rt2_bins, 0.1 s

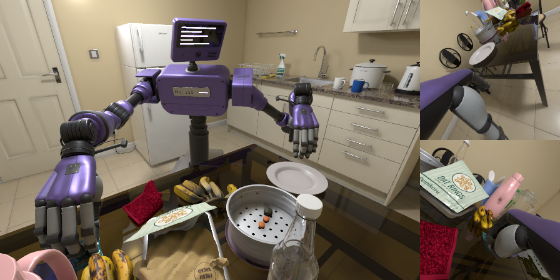R 1221 -42 771, 27 14 -95, 84 44 30, 0, tips 35 101 203, 36 123 219, 7 122 219, -22 124 213, -48 127 191. L 434 673 733, 0 0 -100, -100 0 0, 168, tips 26 18 216, 37 -182 218, 7 -183 219, -22 -184 213, -49 -181 180. Camera 1572 362 1272, -89 -15 -42, -17 99 0

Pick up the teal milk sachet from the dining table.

0 124 124 128 127 132 128 255 128 128 128 128 128 128 128 128 128 128 128 128 128 128 128 128 128 128 128 128 128 0 128 128 128 128 128 128 128 128 128 128 128 128 128 128 128
